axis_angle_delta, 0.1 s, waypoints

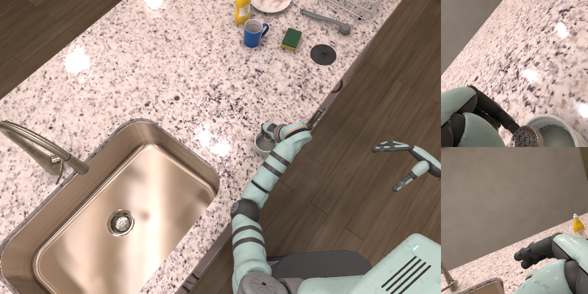R 305 -79 454, -20 90 -38, 97 25 8, 81, tips 13 -10 103, 18 89 104, 3 90 105. L 573 116 83, 0 0 -100, -75 -66 0, 19, tips 12 -17 104, 12 -60 105, 5 -38 53. Camera 61 325 1190, 40 -3 -92, -6 -100 0

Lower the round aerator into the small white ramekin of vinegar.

right position: 0.0 0.0 0.0; rotation: -0.64 -0.77 0.00 0.1
left position: 0.0 0.2 -0.6; gripper: 0.3; thumb: 0.2 -2.0 -0.5; index: 0.3 2.0 -0.6; middle: 0.0 0.0 0.1
